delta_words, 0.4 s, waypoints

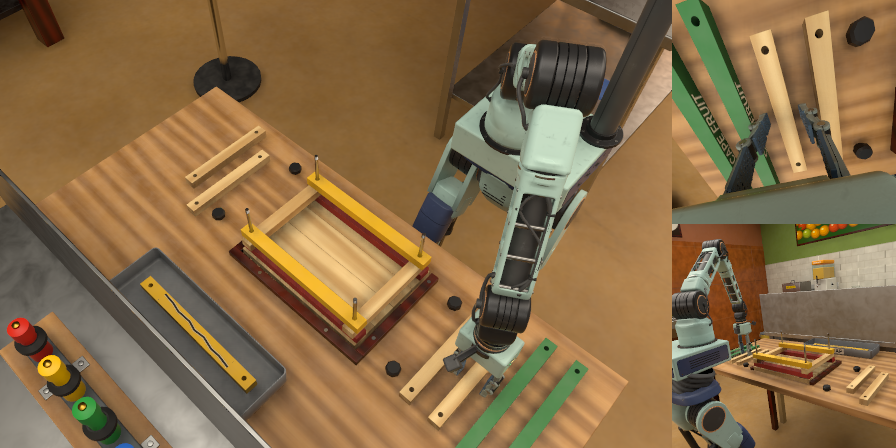R 255 1122 440, 0 100 0, -72 0 69, 52. Base. Camera 1154, -1 81 58, 100 1 0

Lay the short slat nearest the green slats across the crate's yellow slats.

R down 6 away 1 cw 1 B500500500
